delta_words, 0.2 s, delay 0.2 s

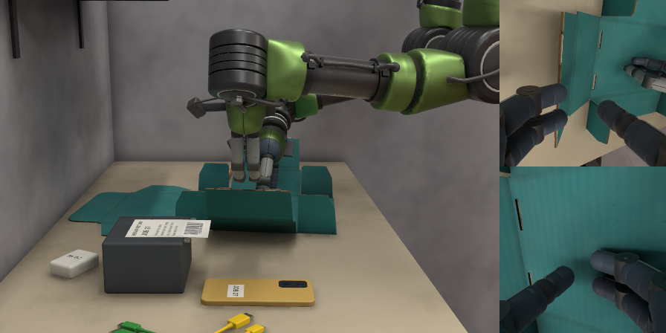R 27 338 1111, -12 90 -41, 6 42 90, 13, tips 0 -16 145, 12 15 147, -12 14 146. L 0 217 930, 4 89 46, 8 -47 88, 23, tips 0 20 145, 12 -21 146, -12 -19 147. Base. Camera 363, 0 23 97, 100 0 0

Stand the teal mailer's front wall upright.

R right 2 down 6 tipaway 0 open 13t500500500i500500500m500525505 L right 65 up 8 away 15 tipaway 1 ccw 1 close 9t500495500i500504500m500504500 B500500500
